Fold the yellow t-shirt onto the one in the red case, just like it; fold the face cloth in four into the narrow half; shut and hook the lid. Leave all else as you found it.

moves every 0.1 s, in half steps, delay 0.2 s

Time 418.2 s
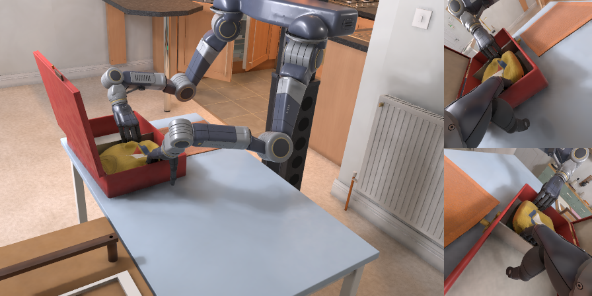C529 R427685592500600500557500418060t515509625i521584625m504584625r487585621l472587610e470652653 L467685536500600500557500418060t515491624i521416625m504416625r488415622l473413609e550651532

R491498495 L494498494
R491498495 L492500493
R494498494 L491500495
R494498494 L493498496
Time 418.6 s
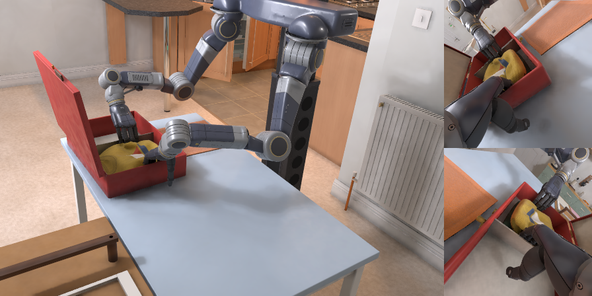C529 R425685591500600500557500418060t515509625i521584625m504584625r487585621l472587610e468651652 L464685534500600500557500418060t515491624i521416625m504416625r488415622l473413609e549649531

R491500495 L494498494
R491500495 L492498493
R492498493 L492498493
R494498494 L491498495
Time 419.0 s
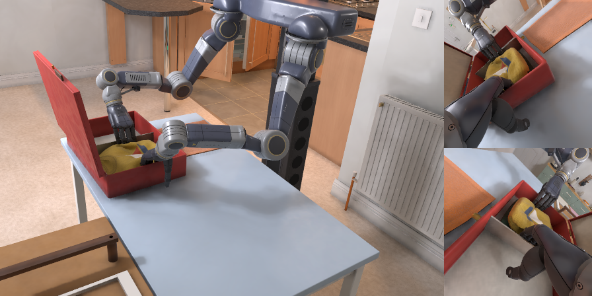C529 R423685590500600500557500418060t515509625i521584625m504584625r487585621l472587610e467649651 L462685533500600500557500418060t515491624i521416625m504416625r488415622l473413609e547648530

R493498496 L493500496
R491498495 L494500494
R491498495 L492498493
R492500493 L491498495
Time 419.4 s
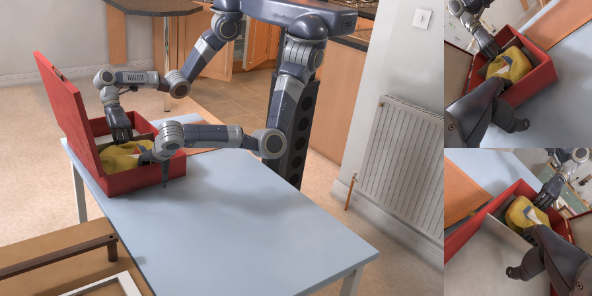C529 R421685588500600500557500418060t515509625i521584625m504584625r487585621l472587610e465648650 L461685532500600500557500418060t515491624i521416625m504416625r488415622l473413609e545646529

R492498493 L493500496
R494498494 L494500494
R494498494 L492498493
R491498495 L492498493
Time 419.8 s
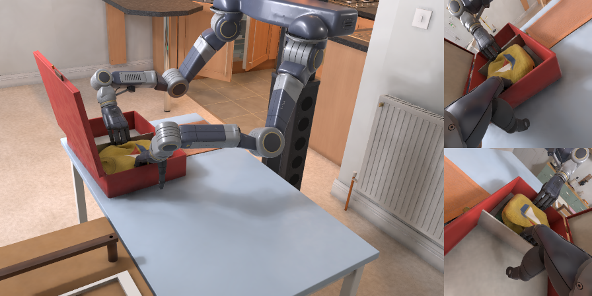C529 R419685587500600500557500418060t515509625i521584625m504584625r487585621l472587610e463646649 L458685530500600500557500418060t515491624i521416625m504416625r488415622l473413609e543645528

R491498495 L494498494
R494498494 L494498494
R494500494 L491498495
R491498495 L491500495
